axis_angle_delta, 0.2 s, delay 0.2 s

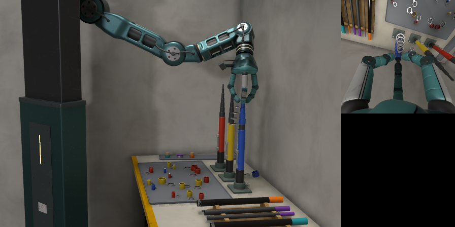R 309 -515 337, 0 0 -100, 85 52 0, 19, tips 0 -18 152, 16 9 152, -15 9 152. Base. Camera -1062 -1232 548, 79 59 -17, 61 -80 1

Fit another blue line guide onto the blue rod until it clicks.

position: 0.0 0.0 0.8; gripper: 1.3; thumb: 0.0 0.3 0.1; index: -0.2 -0.1 0.1; middle: 0.2 -0.1 0.1
base: 0.0 0.0 0.0
